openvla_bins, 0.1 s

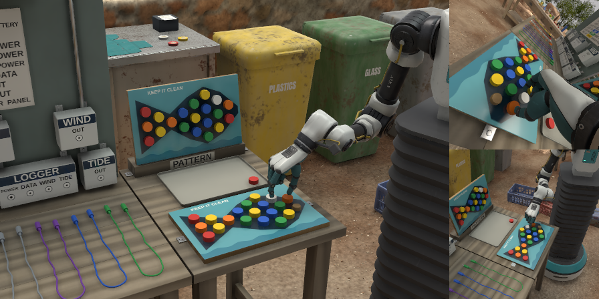R 161 122 1585, -13 90 42, -88 9 -46, 28, tips 15 17 124, 15 76 126, 7 44 72, -10 41 64, -21 39 58. Base. Camera 850, 1 -90 -44

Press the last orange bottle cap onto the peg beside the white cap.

128 132 129 127 128 129 73 128 128 128 128 128 128 128 128 128 128 128 128 128 128 129 128 128 128
